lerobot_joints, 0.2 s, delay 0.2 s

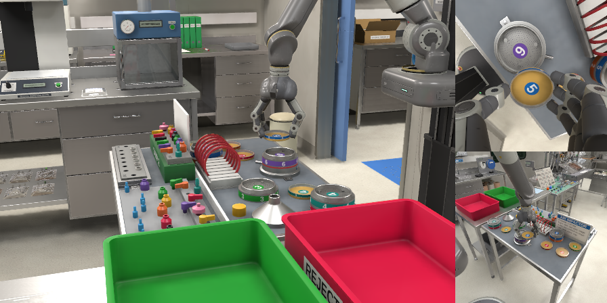R joints 17 31 18 118 -29 37 35, 534 -12 116, 2 -2 -100, 87 -49 3, 78, tips 0 -50 176, 30 42 177, 0 51 178, -30 42 178. Torso joints 884. Base. Camera 962 1497 539, -17 -94 -30, -98 18 -1
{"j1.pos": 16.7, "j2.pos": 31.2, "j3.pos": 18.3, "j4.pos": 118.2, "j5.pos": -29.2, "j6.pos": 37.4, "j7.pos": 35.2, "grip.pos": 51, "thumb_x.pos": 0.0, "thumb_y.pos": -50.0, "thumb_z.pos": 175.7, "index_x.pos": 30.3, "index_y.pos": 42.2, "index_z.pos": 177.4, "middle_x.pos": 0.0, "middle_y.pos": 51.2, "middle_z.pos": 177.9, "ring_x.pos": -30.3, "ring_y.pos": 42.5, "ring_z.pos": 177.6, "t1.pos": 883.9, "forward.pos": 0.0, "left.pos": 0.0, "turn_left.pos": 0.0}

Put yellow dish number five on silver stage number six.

{"j1.pos": 10.0, "j2.pos": 33.5, "j3.pos": 19.7, "j4.pos": 115.8, "j5.pos": -30.8, "j6.pos": 38.3, "j7.pos": 35.6, "grip.pos": 41, "thumb_x.pos": 0.0, "thumb_y.pos": -39.9, "thumb_z.pos": 174.7, "index_x.pos": 30.3, "index_y.pos": 40.5, "index_z.pos": 177.4, "middle_x.pos": 0.0, "middle_y.pos": 39.7, "middle_z.pos": 177.0, "ring_x.pos": -30.3, "ring_y.pos": 39.3, "ring_z.pos": 177.4, "t1.pos": 883.9, "forward.pos": 0.0, "left.pos": 0.0, "turn_left.pos": 0.0}
